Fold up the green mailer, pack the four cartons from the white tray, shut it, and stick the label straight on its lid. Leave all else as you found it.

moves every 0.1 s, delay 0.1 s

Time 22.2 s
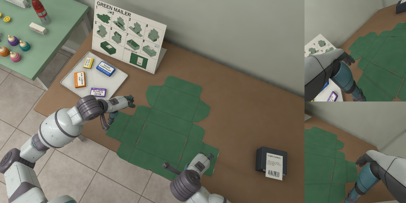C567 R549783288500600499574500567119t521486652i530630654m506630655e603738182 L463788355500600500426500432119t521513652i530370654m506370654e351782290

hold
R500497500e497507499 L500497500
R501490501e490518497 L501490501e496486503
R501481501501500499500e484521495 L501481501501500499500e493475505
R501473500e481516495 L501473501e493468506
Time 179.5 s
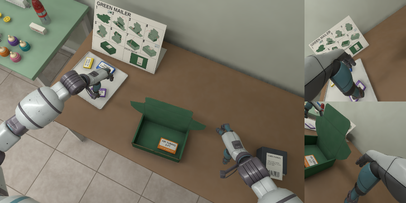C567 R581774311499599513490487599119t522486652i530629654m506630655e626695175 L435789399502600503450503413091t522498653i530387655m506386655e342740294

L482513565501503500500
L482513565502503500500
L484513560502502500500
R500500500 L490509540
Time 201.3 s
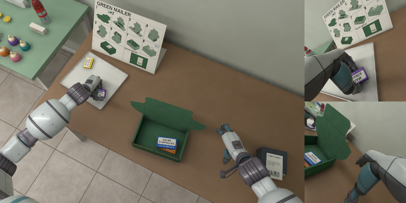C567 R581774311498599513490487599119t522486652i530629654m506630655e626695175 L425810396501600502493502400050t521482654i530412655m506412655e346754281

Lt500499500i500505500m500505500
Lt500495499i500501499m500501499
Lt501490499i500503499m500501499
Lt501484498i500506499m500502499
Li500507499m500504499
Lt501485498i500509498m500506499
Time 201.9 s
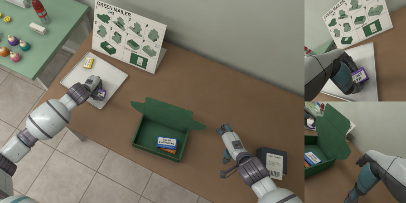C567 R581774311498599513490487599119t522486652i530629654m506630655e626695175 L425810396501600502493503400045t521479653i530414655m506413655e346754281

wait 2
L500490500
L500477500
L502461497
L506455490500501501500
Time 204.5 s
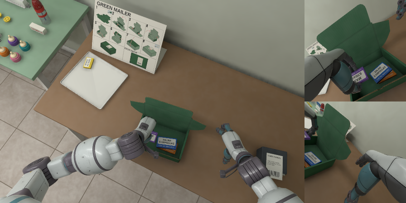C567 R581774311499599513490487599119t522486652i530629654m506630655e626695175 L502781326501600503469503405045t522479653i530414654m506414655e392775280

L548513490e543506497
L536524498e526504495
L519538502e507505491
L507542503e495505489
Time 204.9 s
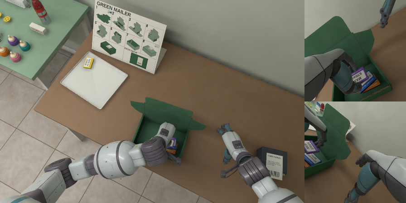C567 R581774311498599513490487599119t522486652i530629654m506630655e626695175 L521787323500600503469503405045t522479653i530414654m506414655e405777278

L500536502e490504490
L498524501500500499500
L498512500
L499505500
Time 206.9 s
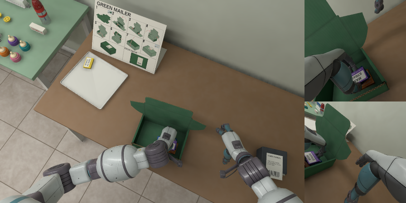C567 R581774311498599513490487599119t522486652i530629654m506630655e626695175 L521802323501600503469503405045t521479653i530415654m506414655e402779274

L499505500
L500500500
hold
hold
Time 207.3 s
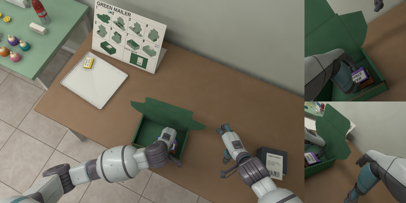C567 R581774311498599513490487599119t522486652i530629654m506630655e626695175 L521803323501600503469503405045t521479653i530415654m506414654e402779274

hold
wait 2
L500500501t500488499i499507499m500505499
L500499501t500495500i500503500m500502500
Lt500501500i500499500m500499500
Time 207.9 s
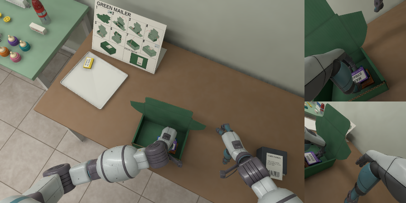C567 R581774311498599513490487599119t522486652i530629654m506630655e626695175 L521803324501600503469503405045t521480654i530415655m506414655e402779274

L500497500
L499484498i500499500
L499468497t500500499i500499500m500499500
L499457496t500502500i500497500m500497500
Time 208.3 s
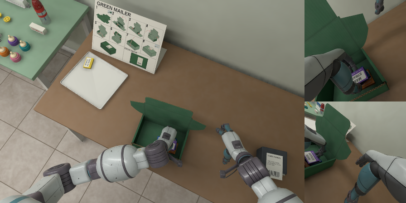C567 R581774311498599513490487599119t522486652i530629654m506630655e626695175 L521797323501600503469503405049t521482653i530413655m506413655e403779275

L495457496t500505500i500492500m500491500e508494513
L473467500t500508500i500488500m500487500
L449478505t500508500i500487500m500487500
L433488509499500501500t500509500i500488500m500488500
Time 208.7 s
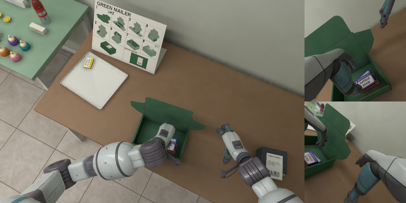C567 R581774311498599513490486599119t522486652i530629654m506630655e626694175 L515784322501600503469503405065t521488653i530403655m506402655e403777278

L431489512t500510500i500488500m500489500e436488500
L433493519t500511500i500489500m500489500e434482500
L435498525500498501500t500511500i500489500m500489500e434479498
L436500528t500509500i500490500m500490500e435476496
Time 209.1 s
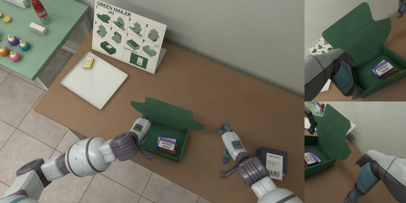C567 R581774311498599514490486599119t522486652i530629654m506630655e626694175 L485780329501600503470503405096t521502653i530386655m506386655e371771277

L437502529500498500500t501504500e436473495
L439501532500498500500e441471495
L443501537500497500500t500498500e449469496
L452502546500497500500e462472502
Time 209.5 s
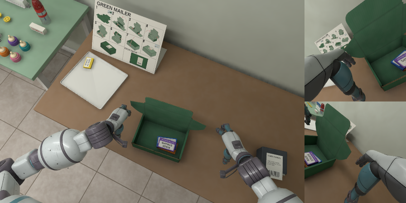C567 R581774311498599513490486599119t522486652i530629654m506630655e626695175 L460780341501600503472503404106t522506653i530379655m506380655e348759274

L462504555501497500500
L467507560
L467507562501498500500
L466508561501498500500
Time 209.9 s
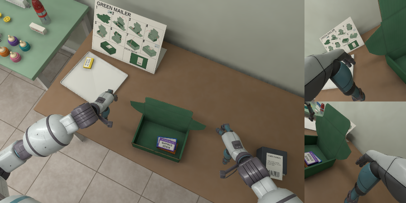C567 R581774311498599513490487599119t522486652i530629654m506630655e626695175 L445782364501600503475503403105t521505653i530379655m506380655e340751278

L466509560501498500500
L466509560
L466510560501498500500
L467511560
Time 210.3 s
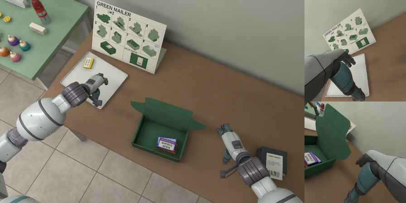C567 R581774311498599513490487599119t522486652i530629654m506630655e626695175 L431786388500600502477502403105t521505653i530379655m506380655e339746284

L467511560e505490517
L466510560502499500500e508491519
L466510560502498500500e511493520
L467512559
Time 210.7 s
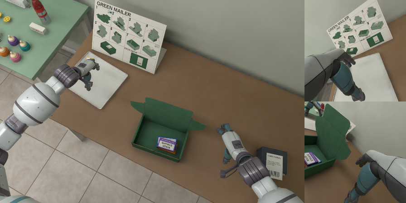C567 R581774311498599513490487599119t522486652i530629654m506630655e626695175 L417790412501600503479503402105t521505653i530379655m506380655e342743292

L467511560502498500500
L467510561
L469510556
L481506537501499500500
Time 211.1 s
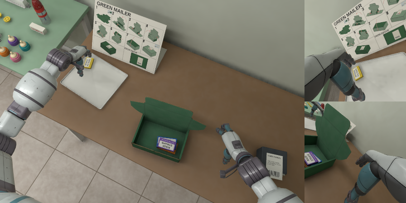C567 R581774311499599513490487599119t522486652i530629654m506630655e626695175 L403793435501600503480503402105t521505653i530379655m506380655e351740303

L493503515
hold
hold
L501501499501500501500
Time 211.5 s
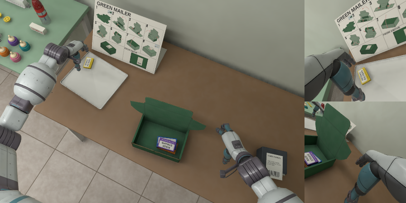C567 R581774311498599513490487599119t522486652i530629654m506630655e626695175 L401794439501600503481504402105t521505653i530379655m506380655e353739305

hold
L501502500
hold
hold
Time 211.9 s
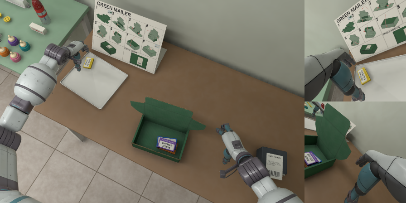C567 R581774311498599513490487599119t522486652i530629654m506630655e626695175 L402794439501600504481504402105t521505653i530379655m506380655e353739304

L508509505503500499500
L515519511505501499500
L516526511505501499500
L510523508
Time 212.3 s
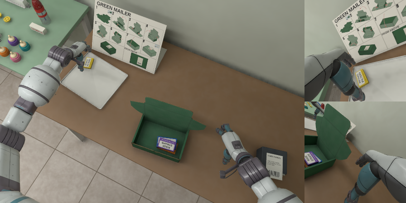C567 R581774311498599513490487599119t522486652i530629654m506630655e626695175 L406800442502600508480509402105t521505653i530379655m506380655e358742305

L504523503502500499500
L501521500
L500514499
hold
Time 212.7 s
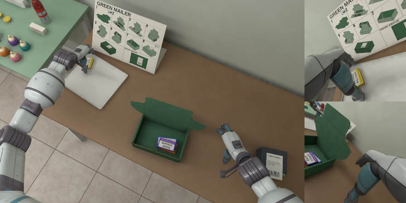C567 R581774311498599513490487599119t522486652i530629654m506630655e626695175 L407808443503599510480510403105t521505653i530379655m506380655e361745305

hold
hold
L499501499
Lt500497500i500503500m500503500
L499500499t500495500i500504500m500504500
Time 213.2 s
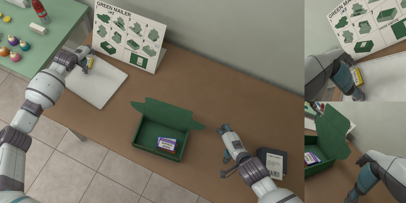C567 R581774311498599513490487599119t522486652i530629654m506630655e626695175 L407808443502599510480510403103t521504653i530380655m506380655e361745305

Li500504500
Lt500496500i500504500m500504500
L500501500499500501500t500496500i500504500m500504500
L500502500497500501500t500496500i500504500m500504500
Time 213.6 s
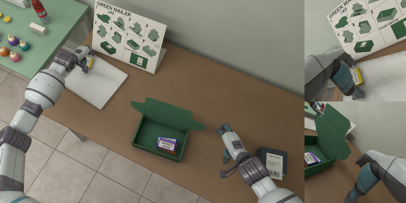C567 R581774311498599513490487599119t522486652i530629654m506630655e626695175 L407808443502599510480510403092t521498653i530386655m506385655e361745305

L501502501496500501500t500496500i500504500m500504500
L501502502496500501500t500496500i500504500m500505500
L501502501497500501500t500496500i500504500m500505500
Lt500496500i500504500m500505500
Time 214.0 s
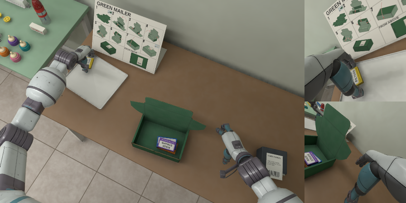C567 R581774311498599513490487599119t522486652i530629654m506630655e626695175 L407809443501600505480505402082t521493653i530391655m506391655e363744307

L500501500499500500500t500496500i500504500m500505500
L500500500t500496500i500504500m500505500
Lt500496500i500504500m500505500
Lt500496500i500504500m500506500
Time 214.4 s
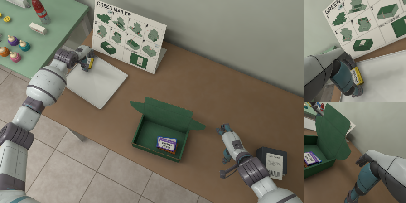C567 R581774311498599513490487599119t522486652i530629654m506630655e626695175 L407809443501600504480504402072t521489653i530396655m506397655e363744307

Lt500496500i500504500m500506500
Lt500496500i500505500m500506500
Lt500501500i500505500m500500499
Lt500498500i500501500m500502499
Lt500492500i500503500m500503499
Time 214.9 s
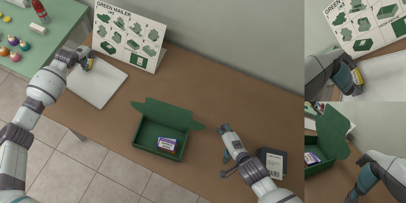C567 R581774311498599513490487599119t522486652i530629654m506630655e626695175 L407809443501600504480504402067t522488653i530400655m506401654e363744307

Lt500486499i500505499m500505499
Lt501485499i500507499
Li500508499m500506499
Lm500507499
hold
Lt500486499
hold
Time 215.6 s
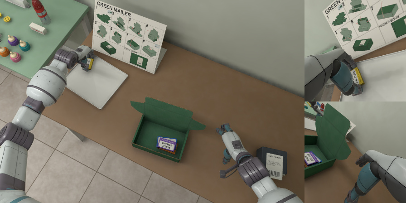C567 R581774311498599513490487599119t522486652i530629654m506630655e626695175 L407809443501600504480504402065t522486653i530400655m506401655e363744307

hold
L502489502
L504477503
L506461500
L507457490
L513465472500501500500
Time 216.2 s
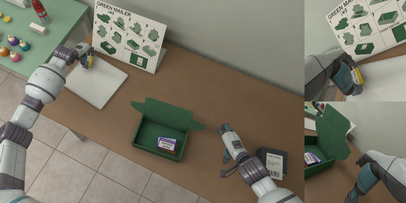C567 R581774311498599513490487599119t522486652i530629654m506630655e626695175 L409799443501600504480504402059t522482653i530403654m506404654e360741308

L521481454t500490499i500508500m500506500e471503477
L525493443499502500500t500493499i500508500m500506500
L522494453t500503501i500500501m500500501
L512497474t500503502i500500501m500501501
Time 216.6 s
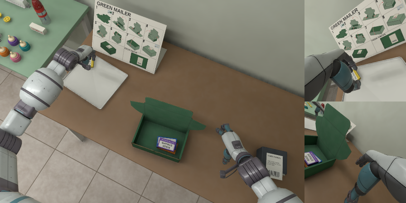C567 R581774311498599513490487599119t522486652i530629654m506630655e626695175 L417791426500600505479505402035t522468652i530414654m506412654e349743298

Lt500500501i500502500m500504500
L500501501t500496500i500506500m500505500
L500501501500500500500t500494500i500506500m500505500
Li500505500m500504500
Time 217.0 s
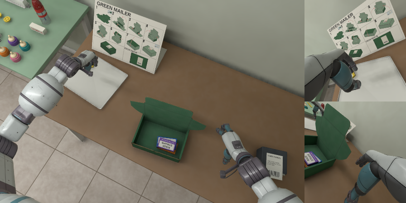C567 R581774311498599513490487599119t522486652i530629654m506630655e626695175 L419791422501600504479504402033t522469653i530416655m506415654e349743297

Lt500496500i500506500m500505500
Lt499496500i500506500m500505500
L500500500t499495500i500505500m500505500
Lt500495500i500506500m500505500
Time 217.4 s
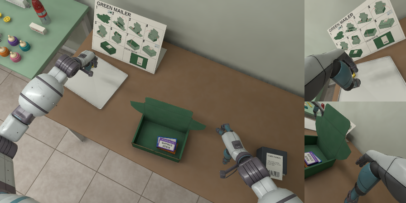C567 R581774311498599513490487599119t522486652i530629654m506630655e626695175 L419791422500600505479505402022t521464653i530423655m506421654e349743297

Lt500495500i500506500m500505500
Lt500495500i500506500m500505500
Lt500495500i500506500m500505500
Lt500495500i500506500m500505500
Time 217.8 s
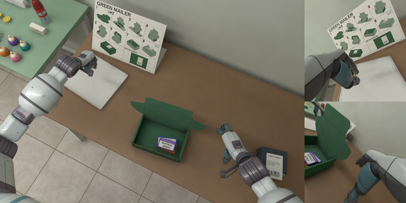C567 R581774311498599513490487599119t522486652i530629654m506630655e626695175 L419791422500600505479505402009t521458653i530430655m506427654e349743297

Lt500495500i500505500m500505500
Lt500499500i500499500m500499500
L494501505t500504500i500489501m500495500
L486502513t500508500i500489500m500491500
